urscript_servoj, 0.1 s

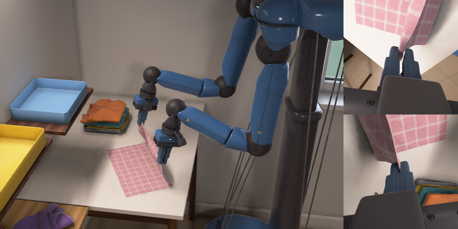R joints -5 7 103 3 -95 -102, 523 -164 129, 23 8 -97, 92 30 25, 2. L joints -21 -4 115 -9 -100 -53, 434 115 129, 23 8 -97, -92 -29 -25, 9. Torso joints 747. Base. Camera 450 1624 1232, -3 -86 -51, -100 3 0
servoj([-0.0889, 0.1182, 1.7914, 0.0572, -1.6659, -1.7850]) # right
rq_move(250) # right
servoj([-0.3741, -0.0636, 2.0001, -0.1617, -1.7402, -0.9333]) # left
rq_move(230) # left
set_torso([0.747])
set_base([0.000, 0.000, 0.0000])

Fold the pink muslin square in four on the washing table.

servoj([-0.1027, 0.1827, 1.6777, 0.0474, -1.6343, -1.7757]) # right
rq_move(254) # right
servoj([-0.3225, -0.0153, 1.9165, -0.1373, -1.7127, -0.9739]) # left
rq_move(241) # left
set_base([0.000, 0.000, 0.0004])
